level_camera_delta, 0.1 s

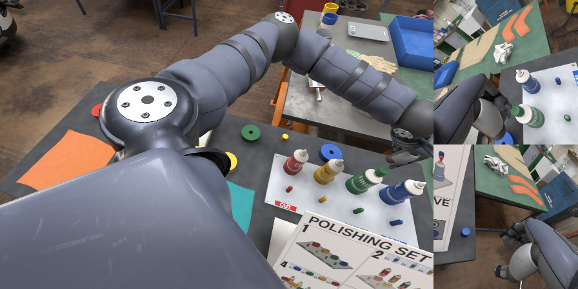R 593 525 -259, 0 100 0, 79 0 61, 46, tips 15 16 124, 21 77 125, 4 77 125, -12 78 122, -27 80 109. L 479 471 227, 0 100 0, -99 0 -13, 0, tips 22 -45 81, 17 -50 125, 6 -43 74, -10 -40 66, -22 -38 62. Base. Head 65 58. Camera 1497, 0 85 53, 100 0 0

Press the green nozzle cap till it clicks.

R500500500t500500500i500501500m500500500r500500500l500500500 L499501500500500495500t499501500i500502500m500500500r500500499l500499498 B500500500
